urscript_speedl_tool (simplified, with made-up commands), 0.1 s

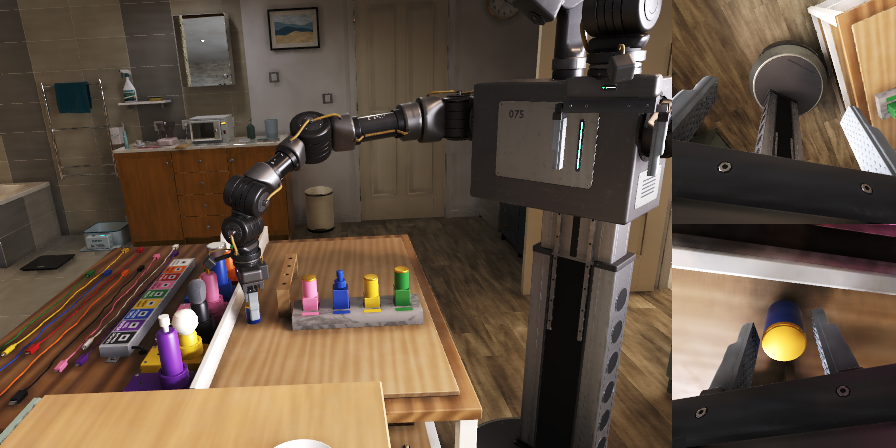R -227 537 1047, 0 100 0, -34 0 94, 47. L 377 147 692, 0 100 0, -80 0 59, 110. Base. Camera 580, -2 30 95, 100 5 0

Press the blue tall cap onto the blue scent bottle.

right: speedl(in_tool([0.000, 0.000, 0.000, 0.00, 0.00, 0.00]), a=5)
right: rq_move(238)
left: speedl(in_tool([0.000, 0.000, 0.000, 0.00, 0.00, 0.00]), a=5)
left: rq_move(0)
set_base([0.000, 0.000, 0.00])
